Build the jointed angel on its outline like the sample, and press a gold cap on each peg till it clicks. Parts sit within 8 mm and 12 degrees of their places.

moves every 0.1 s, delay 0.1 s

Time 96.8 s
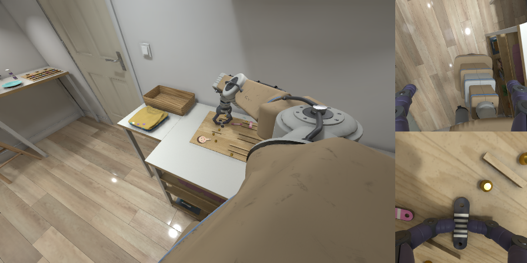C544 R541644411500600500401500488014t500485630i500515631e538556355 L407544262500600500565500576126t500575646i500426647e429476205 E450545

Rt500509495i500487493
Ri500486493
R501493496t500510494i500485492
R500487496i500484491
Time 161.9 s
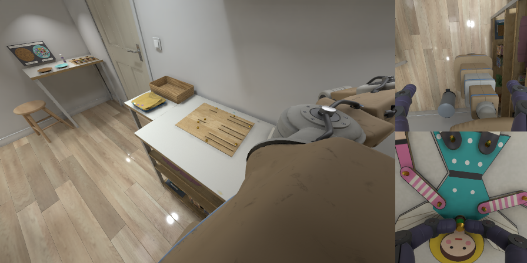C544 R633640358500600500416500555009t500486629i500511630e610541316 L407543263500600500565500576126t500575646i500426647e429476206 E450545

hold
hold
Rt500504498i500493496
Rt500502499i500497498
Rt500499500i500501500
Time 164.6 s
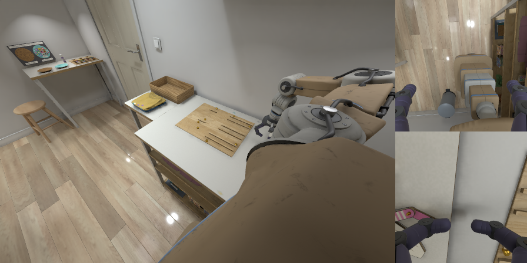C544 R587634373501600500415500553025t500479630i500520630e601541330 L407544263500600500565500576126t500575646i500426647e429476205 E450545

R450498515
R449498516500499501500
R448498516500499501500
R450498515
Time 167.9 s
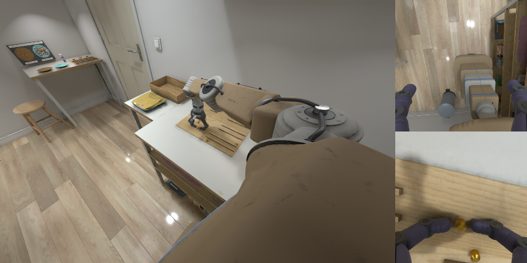C544 R502645402500600500412500547025t500479630i500520630e518556351 L407544263500600500565500576126t500575646i500426647e430476205 E450545

Rt500510495i500485492
Rt500515491i500477485
Rt500516491i500477485
Ri500479488
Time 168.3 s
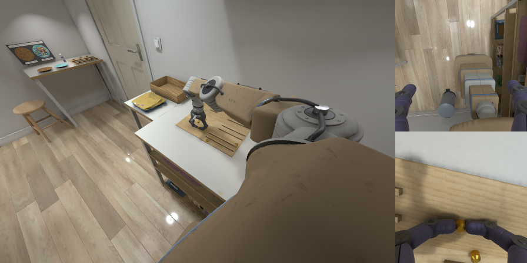C544 R503646402500600500412500547009t500486627i500512627e518556350 L407544263500600500565500576126t500575646i500426647e430476205 E450545

Rt500515492i500479487
Rt500516491i500477486
Rt500517490i500476484
R501496497
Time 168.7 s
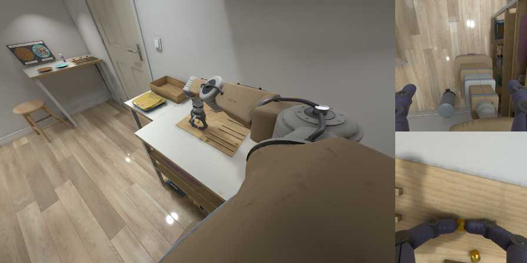C544 R503645402500600500412500547009t500487629i500512629e518556351 L407544262500600500565500576126t500575646i500426647e430476205 E450545

R501489497
R503481495500501500500e508486506
R509477490t500514491i500477485e531477516
R516475485t500513491i500479486e552474519
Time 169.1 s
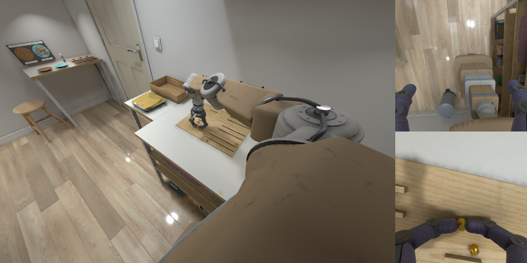C544 R503641401500600500412500548008t500488629i500513629e525550354 L408544262500600500565500576126t500575646i500426647e430476205 E450545

R527479479500499500500t500513492e564480514
R537489471499498500500t500512492i500480487
R542495467
R542498467i500481487
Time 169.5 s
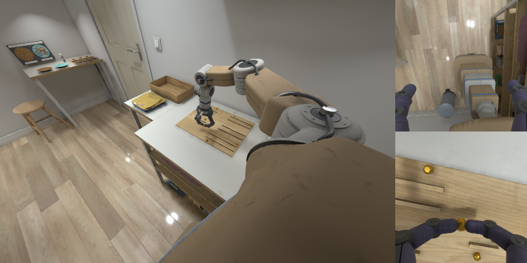C544 R516634393500600501411500546008t500488629i500513630e554544357 L407543262500600500565500576126t500575646i500426647e430476205 E450545

R543499466499499500500
R545499466499498500500
R545499466
R544499467499499500500
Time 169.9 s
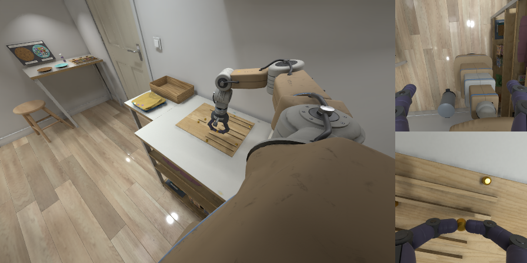C544 R534634379500600501411500545008t500488629i500513630e577543350 L407543262500600500565500576126t500575646i500426647e429476205 E450545

R544499467499499500500
R544499467499498500500
R543498468
R543498468499499500500
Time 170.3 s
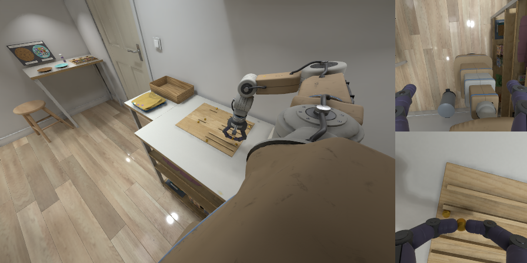C544 R553634366500600501410500543008t500488629i500513630e595540337 L407543263500600500565500576126t500575646i500426647e429476205 E450545

R545499468499499500500e532493464
R544499469e531493460
R543499469500499500500e527492458
R545498468e524490455
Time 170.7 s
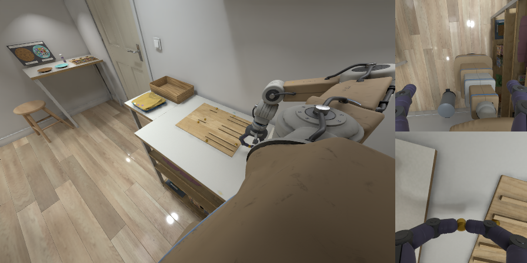C544 R572634352500600500409500542008t500488629i500513630e608536319 L407544263500600500565500576126t500575646i500426647e429476205 E450545

R545498467499499500500
R544498467499499500500
R542499469500499500500
R541501471e508494460
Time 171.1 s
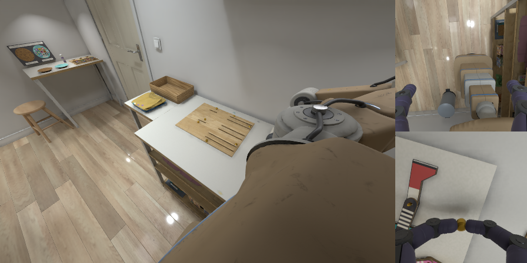C544 R591634339500600500409500541008t500488629i500513630e615531300 L407544263500600500565500576126t500575646i500426647e429476206 E450545

R533503477
R522507484500499500500
R511506491e500498497
hold
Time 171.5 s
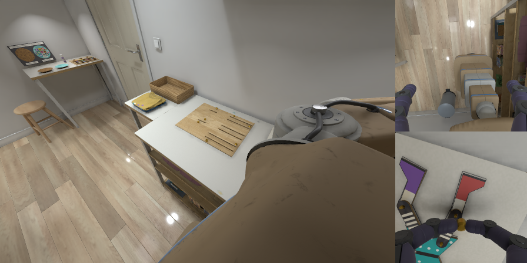C544 R603637330499600500408499540008t500488629i500513630e616530291 L407543263500600500565500576126t500575646i500426647e429476206 E450545

Rt500511493
R500498499
hold
R500500500
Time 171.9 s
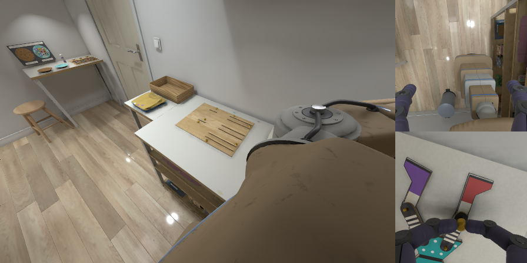C544 R603637330500600500408500540008t500488629i500512630e616530292 L407543263500600500565500576126t500575646i500426647e429476206 E450545

R500502501
R500503501
R501503500501500499500
R500504499
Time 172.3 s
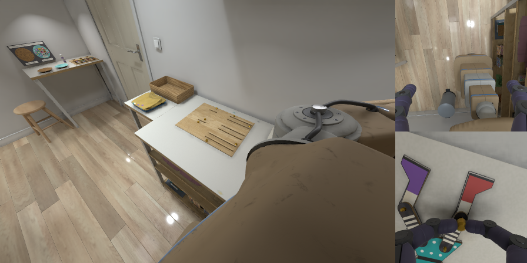C544 R604638331500600500408500540008t500488629i500512630e616531292 L407543263500600500565500576126t500575646i500426647e429476206 E450545

R499504498500500500500
R500504499
hold
R500500499
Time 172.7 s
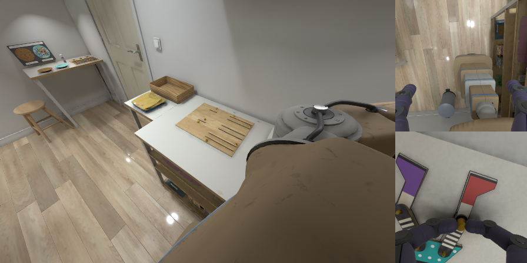C544 R603640331500600500408500540008t500488629i500512629e616532293 L407543263500600500565500576126t500575646i500426647e429476206 E450545

hold
hold
Rt500509495i500484490
R500498499t500504498i500493497
Rt500499500i500501500
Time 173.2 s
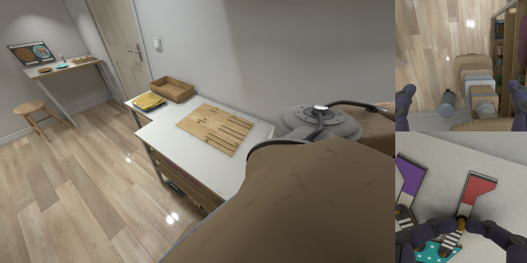C544 R603640331500600500408500540008t500488629i500512629e616532293 L407543263500600500565500576126t500575646i500426647e429476206 E450545

Rt500497500i500503500
Rt500495500i500505500
Rt500493501i500507500
Rt500494500
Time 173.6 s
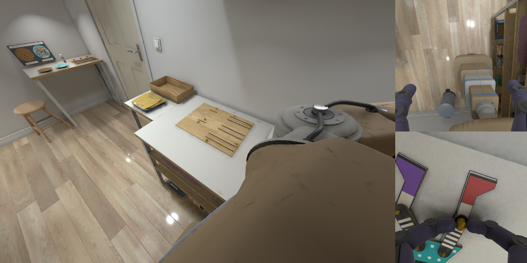C544 R603640331500600500408500540016t500483630i500516630e616532293 L407543263500600500565500576126t500575646i500426647e429476206 E450545

Rt500497500i500503501
R500497499
R500492499
R498487499
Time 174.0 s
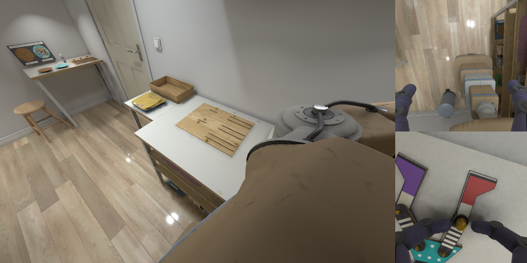C544 R603640331500600500408500540025t500479630i500520631e616531293 L407543263500600500565500576126t500575646i500426647e429476206 E450545

R488485504
R476486511
R465491517500501500500
R457496520
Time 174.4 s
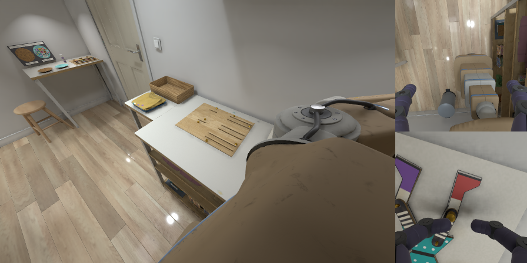C544 R596634334500600500408500540024t500479630i500520631e615529300 L407543263500600500565500576126t500575646i500426647e429476206 E450545

R454498521500501500500e491512539
R453498521
R454498522500501501500
R453499522500502501500
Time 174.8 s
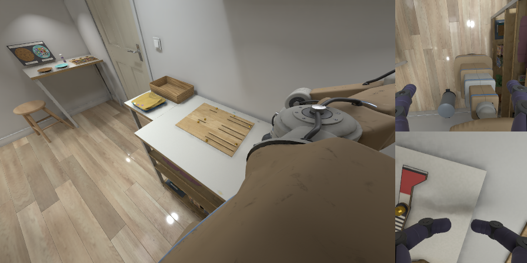C544 R579634343501600500409501541024t500479630i500520631e611533313 L407543263500600500565500576126t500575646i500426647e429476206 E450545

R453499521
R454498521500501500500
R453498522
R454498521501502500500
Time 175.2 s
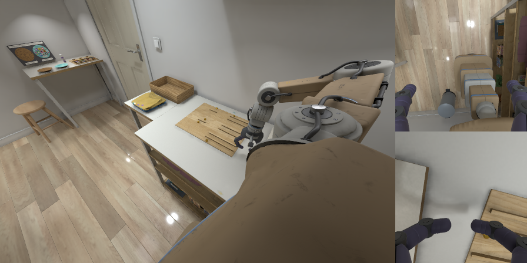C544 R556634354500600499410501543024t500479630i500520631e596539336 L407543263500600500565500576126t500575646i500426647e429476205 E450545

R454498521
R455498521
R454499521500501500500
R453499521e455505523
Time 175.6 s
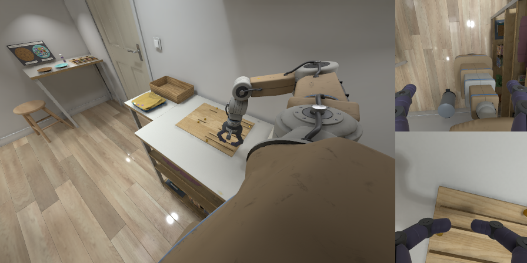C544 R537634364500600500411500545024t500479630i500520631e579544349 L407543263500600500565500576126t500575646i500426647e429476205 E450545

R455499521501501501500e454503520
R460500519
R470504514501501500500
R482506507
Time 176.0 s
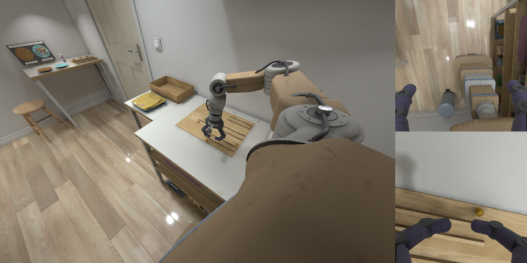C544 R518635373500600500411500546024t500479630i500520631e562545355 L407544262500600500565500576126t500575646i500426647e430476205 E450545

R492504502
hold
hold
hold
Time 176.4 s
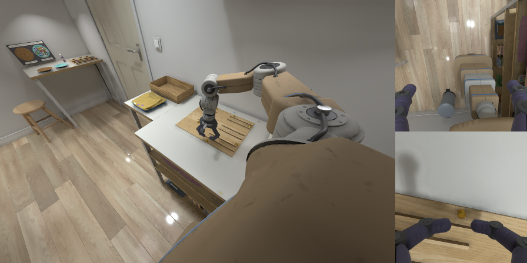C544 R515637375500600500412500547024t500479630i500520631e560546356 L407543262500600500565500576126t500575646i500426647e430476205 E450545

R500503499
R500508499
R500512499
R500514499
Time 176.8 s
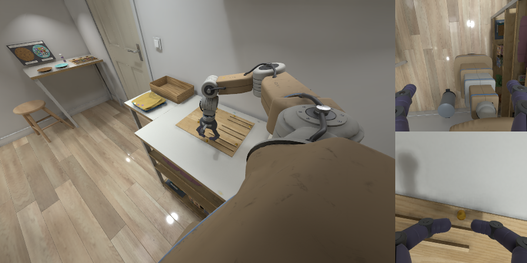C544 R515640375500600500412500547024t500479630i500520631e559548356 L407543263500600500565500576126t500575646i500426647e430476205 E450545

R500512499501501501500
R501508498
R501503498
hold
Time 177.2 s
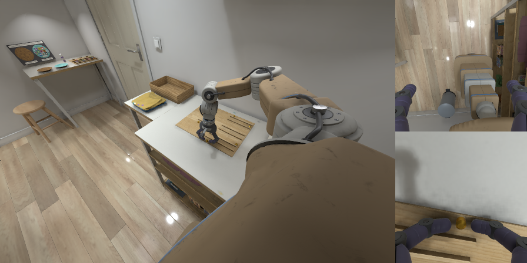C544 R515645375500600501412499547024t500479630i500520630e558549356 L407543262500600500565500576126t500575646i500426647e430476205 E450545

R500499499
hold
Rt500507500i500494500
Ri500490500
Ri500495500
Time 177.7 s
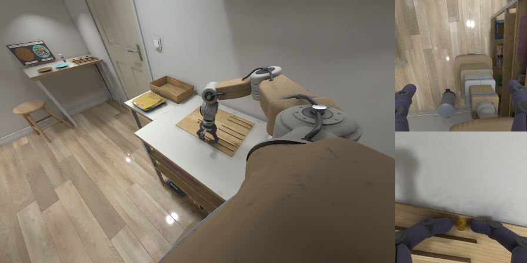C544 R515645375499600501412499547016t500484630i500516630e558550356 L407543263500600500565500576126t500575646i500426647e430476205 E450545

Ri500495500
Rt500497500i500499500
Rt500504497i500489494
Rt500510493i500480487
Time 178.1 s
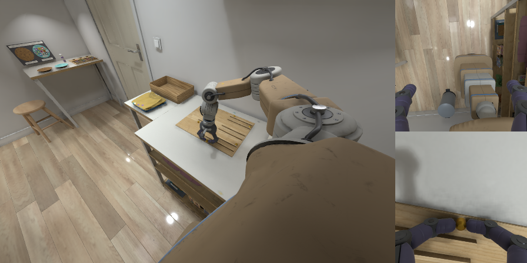C544 R515645375499600501412499547011t500485629i500512630e558550356 L407544263500600500565500576126t500575646i500426647e430476205 E450545

Rt500517489i500475481
Rt500516490i500477484
Ri500476484
Rt500514493
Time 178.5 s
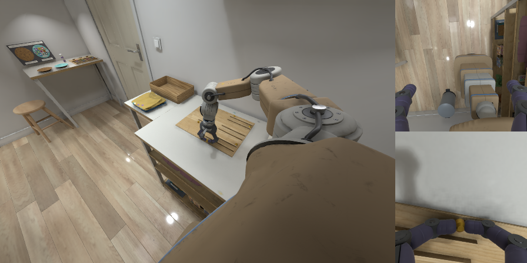C544 R515645375500600501412499547007t500487627i500511629e558550356 L407543262500600500565500576126t500575646i500426647e430476205 E450545

Ri500476484
Rt500513493i500478485
R500497499t500511494i500480487
R500489499i500482488
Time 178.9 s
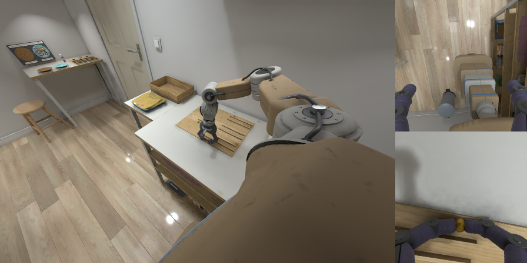C544 R515645375499600501412499547006t500487628i500510629e558549356 L407543262500600500565500576126t500575646i500426647e430476205 E450545

R502480498t500510495i500483489
R511475494500499500500i500483490
R522475491t500509495i500484490
R537483487499498499500
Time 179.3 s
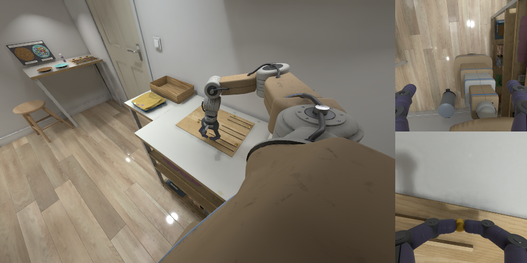C544 R520636373499600501411499547007t500487629i500510629e565546354 L407543262500600500565500576126t500575646i500426647e430476205 E450545

R548491483499497499500t500509495i500485490
R553496480500496500500i500485491
R552498480500496500500
R553499481499496500500
